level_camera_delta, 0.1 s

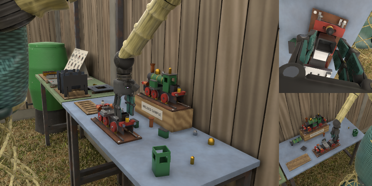R -63 363 1035, 0 100 0, -86 0 -51, 49. Base. Camera 484, 0 26 97, 100 -2 0

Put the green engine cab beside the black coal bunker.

R501478496 B500500500
